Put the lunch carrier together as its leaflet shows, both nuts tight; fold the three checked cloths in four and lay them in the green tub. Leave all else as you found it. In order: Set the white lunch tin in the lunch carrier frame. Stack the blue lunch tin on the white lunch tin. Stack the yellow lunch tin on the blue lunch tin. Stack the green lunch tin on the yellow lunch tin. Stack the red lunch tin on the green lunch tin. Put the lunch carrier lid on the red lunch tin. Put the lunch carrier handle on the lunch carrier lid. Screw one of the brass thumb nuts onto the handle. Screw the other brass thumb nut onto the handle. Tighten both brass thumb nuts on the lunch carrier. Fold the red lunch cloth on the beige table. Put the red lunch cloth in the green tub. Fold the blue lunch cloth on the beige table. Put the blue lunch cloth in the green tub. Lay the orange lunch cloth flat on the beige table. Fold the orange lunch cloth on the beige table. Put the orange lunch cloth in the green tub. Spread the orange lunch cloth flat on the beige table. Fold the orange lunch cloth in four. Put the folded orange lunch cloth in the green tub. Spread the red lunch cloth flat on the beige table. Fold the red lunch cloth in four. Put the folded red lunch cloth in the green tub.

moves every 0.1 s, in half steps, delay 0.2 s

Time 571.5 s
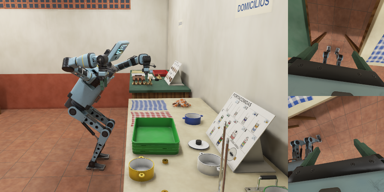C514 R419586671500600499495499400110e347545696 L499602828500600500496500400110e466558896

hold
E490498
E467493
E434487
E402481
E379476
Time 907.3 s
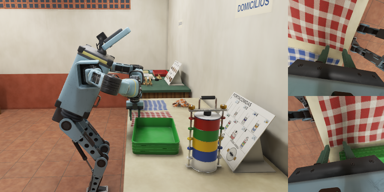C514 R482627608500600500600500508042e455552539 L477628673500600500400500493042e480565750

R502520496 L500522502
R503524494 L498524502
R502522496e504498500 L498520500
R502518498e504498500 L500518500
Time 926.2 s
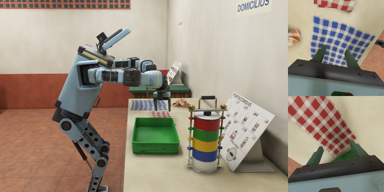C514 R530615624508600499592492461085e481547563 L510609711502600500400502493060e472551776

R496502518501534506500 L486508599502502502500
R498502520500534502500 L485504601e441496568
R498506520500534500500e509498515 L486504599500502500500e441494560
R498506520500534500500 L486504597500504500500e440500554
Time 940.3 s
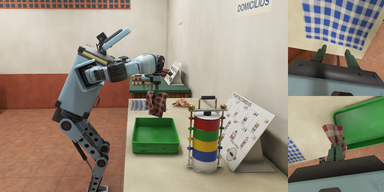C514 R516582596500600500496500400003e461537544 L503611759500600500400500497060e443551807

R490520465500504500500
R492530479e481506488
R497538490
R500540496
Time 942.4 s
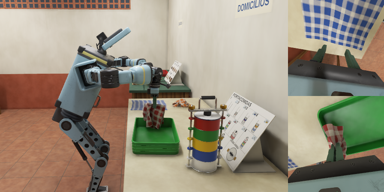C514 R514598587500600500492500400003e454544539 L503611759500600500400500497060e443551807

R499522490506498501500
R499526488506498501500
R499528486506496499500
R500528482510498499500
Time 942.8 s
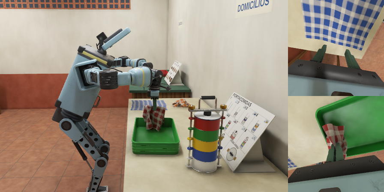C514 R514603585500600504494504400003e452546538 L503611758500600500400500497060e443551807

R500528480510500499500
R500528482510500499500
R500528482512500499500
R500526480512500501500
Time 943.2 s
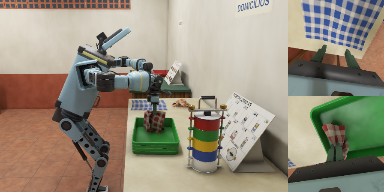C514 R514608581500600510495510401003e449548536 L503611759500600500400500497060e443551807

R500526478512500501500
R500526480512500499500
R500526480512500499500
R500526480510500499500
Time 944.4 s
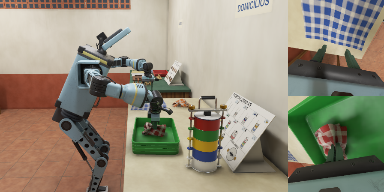C514 R514626567500593536495536407003e441553533 L503611759500600500400500497060e443551807

R502518482508500499500
R499512486
R499506492504500500500
hold
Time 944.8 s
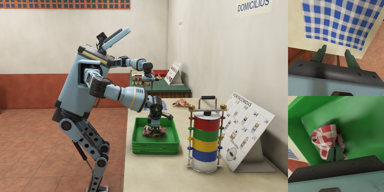C514 R514629563500591541496541409003e442554533 L503611759500600500400500497060e443551807

hold
hold
hold
R500500500500500500515
hold
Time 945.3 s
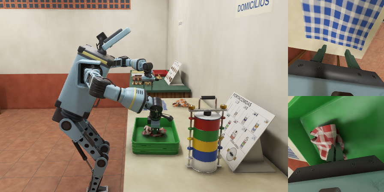C514 R514630562500591542496542409003e442554533 L503611759500600500400500497060e443551807

hold
hold
hold
hold
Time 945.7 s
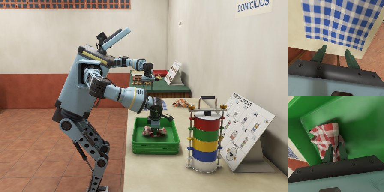C514 R514630562500591542496542409018e442554533 L503611759500600500400500497060e443551807

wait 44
R500500500500500500517
R500498496
R501494494
R501492494
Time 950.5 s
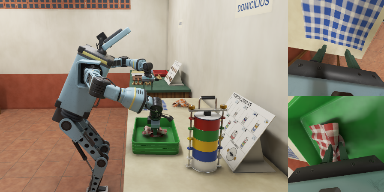C514 R514629562500591542496542409034e442554533 L503611759500600500400500497060e443551807

R501492494
R501488492
R499482488
R500478484
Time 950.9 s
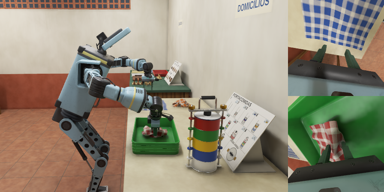C514 R514627560500591542496542410035e441554533 L503611759500600500400500497060e443551807

R500474482
R500472482
R502472484496498500500
R501472492492496499500
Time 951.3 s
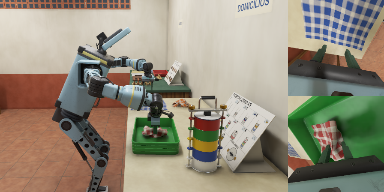C514 R514623557500591542496542410035e440553532 L503611759500600500400500497060e443551807

R502470502488494499500
R503468514484490498500
R502466522478488498500
R501466528474486497500e512484501
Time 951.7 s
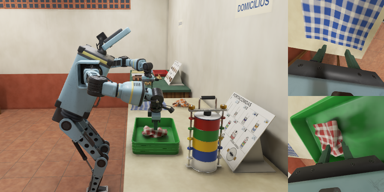C514 R514615557499594534500534406035e439552532 L503611759500600500400500497060e443551807

R503464530474486497500
R503462530474484497500
R503464528474486497500
R503468526478488498500
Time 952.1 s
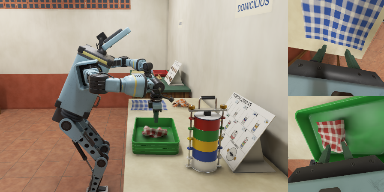C514 R514607563499599515511515402035e442549533 L503611759500600500400500497060e443551807

R502476522482490498500
R501484514488492499500
R501490506494496499500
hold
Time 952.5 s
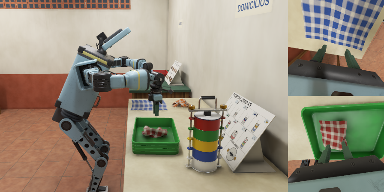C514 R515602568500600501519501402035e446547534 L503611759500600500400500497060e443551807

R500500502
hold
hold
R500502498498496500500
R500504498498492500540
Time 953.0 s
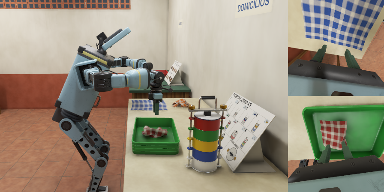C514 R515601568500600500520500402035e446547535 L503611759500600500400500497060e443551807

R500506498500484500500
R500510496502476500500
R499512494500470500500
R499512494500466500500
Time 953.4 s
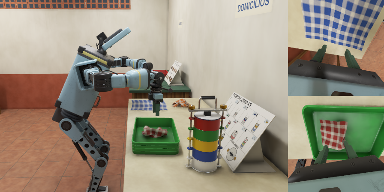C514 R515602568500600500529500404066e446547535 L503611759500600500400500497060e443551807

R499512494500466500500
R499514494500466500500
R499514494500464500500
R499514494500464500500
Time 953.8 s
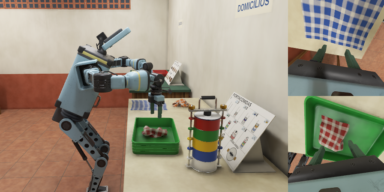C514 R515605566500600500551500414075e445548534 L503611759500600500400500497060e443551807

R499514494500466500500
R499514494500466500500
R499514494500464500500
R499514494500464500500e496498498
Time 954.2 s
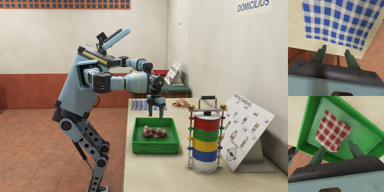C514 R514608565500600500573500431075e445549534 L503611759500600500400500497060e443551807

R499514494500466500500e494496497
R499512494500466500500
R499514494500466500500
R499514492500466500500
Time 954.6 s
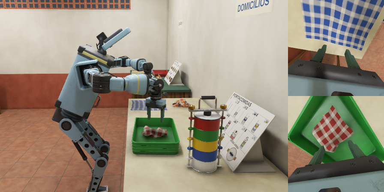C514 R514611564500600500587500450075e444549534 L503611759500600500400500497060e443551807

R499514492500464500500
R501512494500464498500
R498514496500466498500
R498516496500468500500
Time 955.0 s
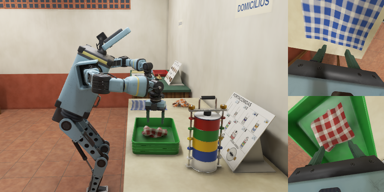C514 R514614562500600500598500479075e444550534 L503611759500600500400500497060e443551807

R498518496500474500500
R500522496500482500500
R498526498500488500500
R500528500
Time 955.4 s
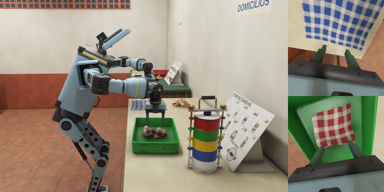C514 R514617561500600500600500499075e443551533 L503611759500600500400500497060e443551807

R500528500
R500530500
R500530500500500500500
R500532500
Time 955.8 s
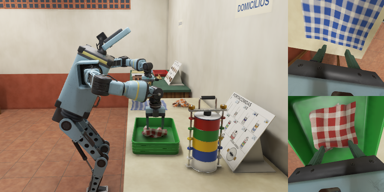C514 R514623561500600500600500504075e444552534 L503611759500600500400500497060e443551807

R500528500
R498522500e508498503
R500516500
R502508500
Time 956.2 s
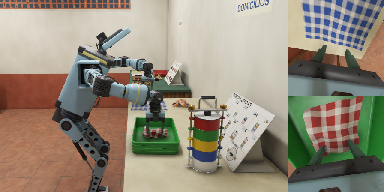C514 R514630561500600500600500504075e445553534 L503611759500600500400500497060e443551807

R498506500
hold
hold
hold
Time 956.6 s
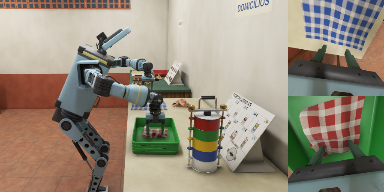C514 R514632561500600500600500504075e446553535 L503611759500600500400500497060e443551807

R500496500
R500490502
R500480504
R501472506
R501462508
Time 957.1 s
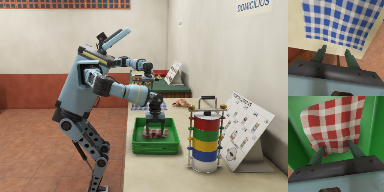C514 R513631561500600500600500504075e445552534 L503611759500600500400500497060e443551807

R499456508
R499452508
R499450510
R499452510
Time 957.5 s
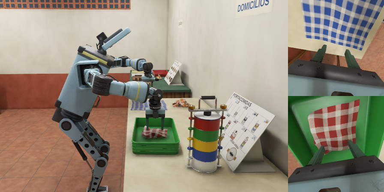C514 R514623563500600500600500504075e445551534 L503611759500600500400500497060e443551807

R499454510
R501460508
R499468506
R500478504
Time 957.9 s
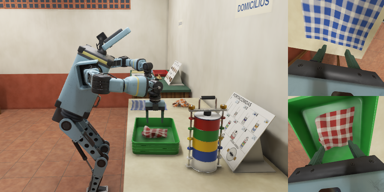C514 R513613565500600500600500504075e444550534 L503611759500600500400500497060e443551807

R500486502
hold
hold
hold
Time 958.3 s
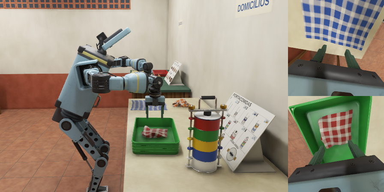C514 R513607566500600500600500504075e444549534 L503611759500600500400500497060e443551807

hold
R501500512
R499498526500500500477
R497498548
R497496568e531486513
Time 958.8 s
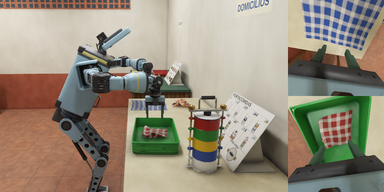C514 R513607568500600500600500504075e445549534 L503611758500600500400500497060e443551807

R497496584
R496494592
R494496596
R496496600
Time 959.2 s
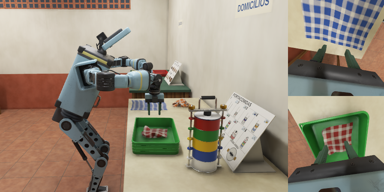C514 R513606583500600500600500504052e453546538 L503611759500600500400500497060e443551807

R495498602
R495500602e562490547
R494504600e561488553
R494508600e559492554
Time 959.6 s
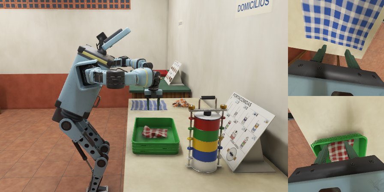C514 R512606605500600500600500504052e466545547 L503611759500600500400500497060e443551807

R494514600e558496560
R494518600e557504566
R494516600e555504572
R492518596e550508576
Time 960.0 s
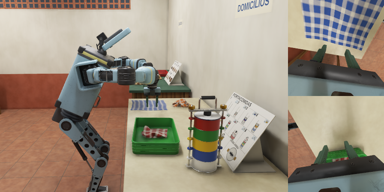C514 R510608627500600500600500504052e479544561 L503611759500600500400500497060e443551807

R492516598e546506579 L500502500
R494516600502500500500e542508583 L500506498500500500492
R492518600e537506588 L500514496
R492518598 L501520494
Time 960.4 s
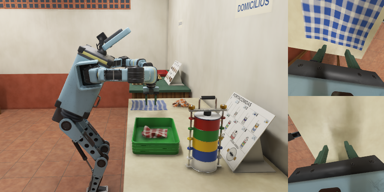C514 R509611646500600499600500504052e487545574 L503611758500600500400500497060e443551807

R494518598 L501524494
R494520600 L501528492500498500500
R494520596 L501530492
R493522588e507514585 L501530492
